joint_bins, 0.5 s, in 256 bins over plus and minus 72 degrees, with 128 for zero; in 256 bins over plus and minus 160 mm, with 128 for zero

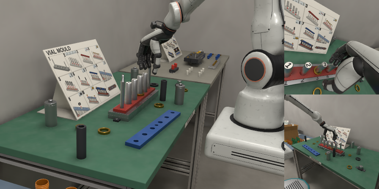R joints 31 4 122 3 18 -11, 558 -259 178, 4 1 -100, 87 -49 3, 65, tips 22 23 176, 30 110 178, 6 110 178, -17 111 173, -39 114 155. Torso joints 507. Base. Camera 31 1015 480, 38 -88 -30, -91 -41 5

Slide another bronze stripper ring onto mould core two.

120 126 132 54 137 221 122 128 128 128 128 128 128 128 128 128 128 128 128 128 128 128 128 128 128 128
